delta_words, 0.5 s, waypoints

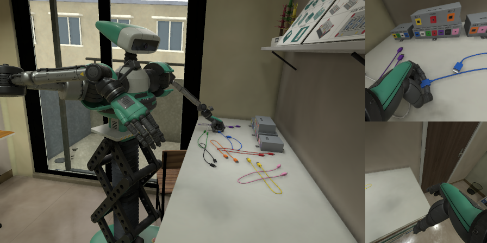R -84 247 676, 37 88 29, 61 1 -79, 96, tips 15 -12 123, 21 106 124, 4 106 125, -13 107 122, -28 104 102. L 291 571 1643, 17 91 -38, -91 0 -41, 7, tips 17 -31 106, 18 -62 108, 6 -43 74, -10 -40 66, -22 -39 60. Base. Camera 568, 2 29 96, 100 -5 0

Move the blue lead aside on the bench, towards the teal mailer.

R right 0 L left 1 up 21 near 1 cw 1 close 5t500499499i500504499m500500495r500500496l502500496 B500500500
